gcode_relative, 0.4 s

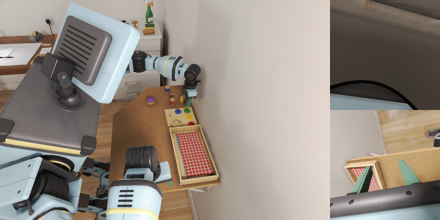R 403 -228 172, 24 0 -97, -97 0 -24, 60. L 637 268 86, 1 2 -100, 0 -100 -2, 28. Base. Camera 367 -470 812, 12 68 -72, 99 -15 2

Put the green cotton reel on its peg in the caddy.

T2 G91 G1 X1.9 Y-1.9 Z-5.1 A0.0 B0.0 C0.0 S18.8
